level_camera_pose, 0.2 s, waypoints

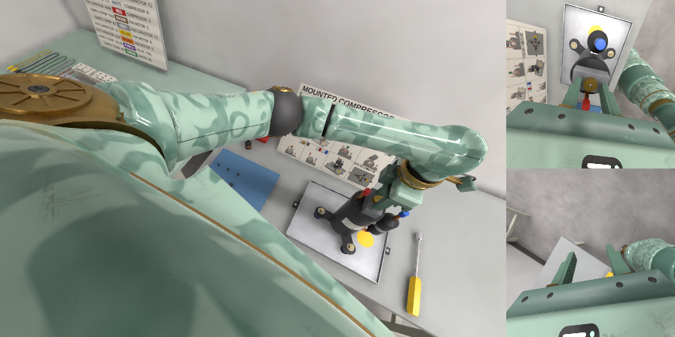R 579 429 -209, 9 93 -35, -96 -1 -28, 55. L 321 469 192, 1 100 1, -50 1 -87, 34. Base. Head 44 59. Camera 749, 0 86 51, 100 0 0
R645607198509593465404499472055 L580617298501600501450501413034 B500500500 E500500

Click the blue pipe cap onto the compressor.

L580610298501600501450501413034 E499500
